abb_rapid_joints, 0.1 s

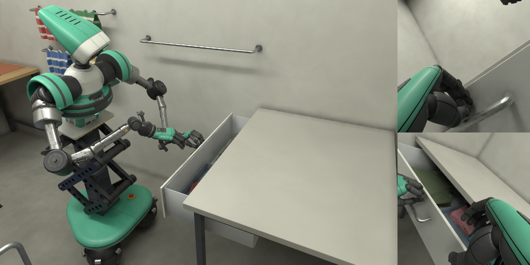R joints 49 32 -47 112 38 -59 25, 536 8 239, 15 26 -95, 80 54 27, 60, tips 15 10 125, 21 84 126, 4 84 125, -12 85 121, -28 86 109. L joints 38 49 -74 95 -77 -63 130, 575 195 139, 90 -2 -43, -43 0 -90, 0, tips 12 -38 123, 22 -46 123, 4 -47 122, -12 -50 121, -27 -53 109. Torso joints 182. Base. Camera 1194 -957 976, -41 76 -50, 89 46 -4
T_ROB_R: MoveAbsJ [48.8,32.4,-47.1,112.5,38.2,-58.6,25.0], vmax, fine, tool0;
T_ROB_R: g_MoveTo 59.6;
T_ROB_R: Set_thumb [15.0,9.5,124.8];
T_ROB_R: Set_index [21.0,84.3,125.6];
T_ROB_R: Set_middle [4.1,84.0,125.2];
T_ROB_R: Set_ring [-12.2,85.1,121.3];
T_ROB_R: Set_little [-27.5,86.4,109.5];
T_ROB_L: MoveAbsJ [37.7,48.7,-73.7,95.2,-77.1,-63.3,129.6], vmax, fine, tool0;
T_ROB_L: g_MoveTo 0.0;
T_ROB_L: Set_thumb [12.4,-38.0,122.9];
T_ROB_L: Set_index [21.7,-45.7,122.6];
T_ROB_L: Set_middle [4.4,-47.3,122.3];
T_ROB_L: Set_ring [-12.3,-50.0,121.4];
T_ROB_L: Set_little [-27.1,-53.3,109.0];
Set_torso [182.3];
Set_base [0.0,0.0,0.0];

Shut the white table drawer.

T_ROB_R: MoveAbsJ [48.9,32.3,-47.1,111.9,38.5,-58.3,24.7], vmax, fine, tool0;
T_ROB_R: g_MoveTo 60.0;
T_ROB_R: Set_thumb [15.2,8.6,124.7];
T_ROB_R: Set_index [21.0,84.3,125.3];
T_ROB_R: Set_ring [-12.3,84.9,121.3];
T_ROB_R: Set_little [-27.6,86.5,109.5];
T_ROB_L: MoveAbsJ [40.0,45.9,-72.9,90.2,-76.8,-60.2,131.1], vmax, fine, tool0;
T_ROB_L: Set_thumb [12.4,-41.1,122.2];
T_ROB_L: Set_index [23.4,-52.9,125.6];
T_ROB_L: Set_middle [3.8,-51.1,124.5];
T_ROB_L: Set_ring [-12.4,-50.9,121.8];
T_ROB_L: Set_little [-27.1,-53.6,109.0];
Set_base [-0.1,0.0,0.0];
